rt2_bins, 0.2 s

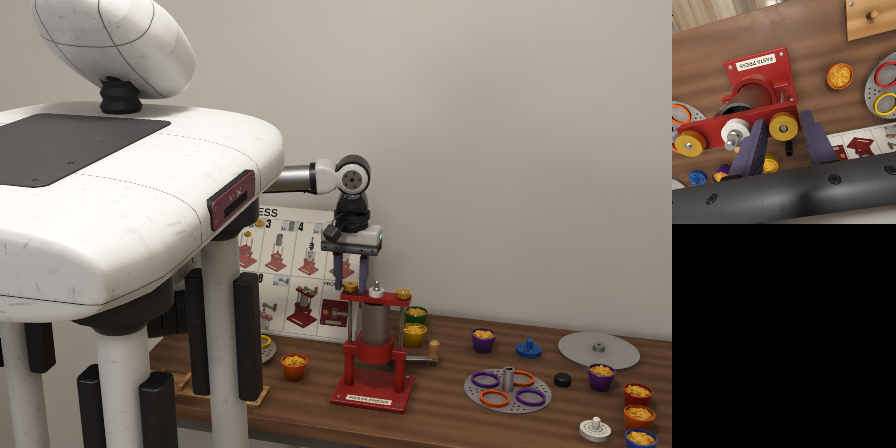R 662 -205 233, 0 0 -100, 2 100 0, 37. Base. Camera -791 -505 874, 92 21 -33, 23 -97 1

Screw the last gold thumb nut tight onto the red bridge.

0 128 128 128 128 128 217 170 128 128 128
